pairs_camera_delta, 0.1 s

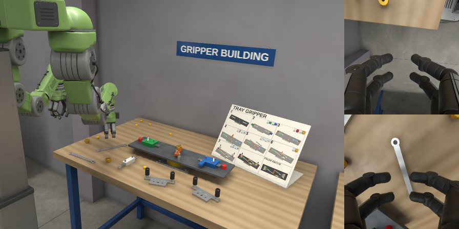R -340 120 1507, -4 95 31, -29 -31 90, 27, tips 19 -23 130, 18 20 130, -18 20 130, -18 -20 130. L -624 4 1558, -4 95 32, -47 26 -84, 30, tips 19 23 146, 18 -23 146, -18 -23 146, -18 23 147. Base. Camera 1534, 4 -95 -32

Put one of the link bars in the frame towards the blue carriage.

R: position x=-4 y=+18 z=+7 rotation rx=+0.7 ry=-8.0 rz=-2.9 grip=-4 thumb thumb_x=+0 thumb_y=+2 thumb_z=+0 index index_x=+0 index_y=-4 index_z=-1 middle middle_x=+0 middle_y=-4 middle_z=-1 ring ring_x=+0 ring_y=+4 ring_z=-1 | L: position x=+0 y=+0 z=+0 grip=-1 thumb thumb_x=+0 thumb_y=+0 thumb_z=+0 index index_x=+0 index_y=+0 index_z=+0 middle middle_x=+0 middle_y=+0 middle_z=+0 ring ring_x=+0 ring_y=-1 ring_z=+0 | base forward=+0 left=+0 turn_left=+0.0
